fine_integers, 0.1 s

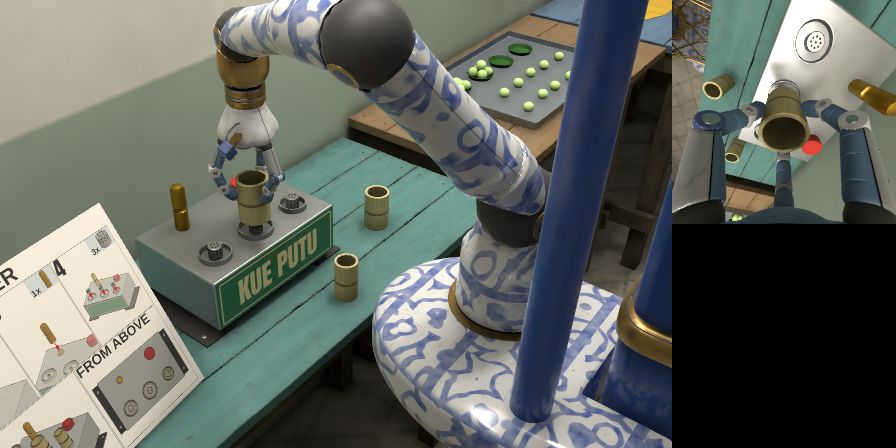R 465 94 937, 0 1 -100, 100 -7 0, 46, tips 0 -31 146, 27 14 146, -27 15 146. Base. Camera -276 788 1573, 52 -63 -57, -77 -63 0
46501,9357,93717,-22864,-21391,-70,4595,0,-3120,14596,2718,1434,14627,-2708,1510,14595,0,0,0

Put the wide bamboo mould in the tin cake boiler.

46496,9342,92498,-22833,-21368,-116,3128,0,-1894,14199,1083,538,13944,-1159,662,14020,2,-7,-1
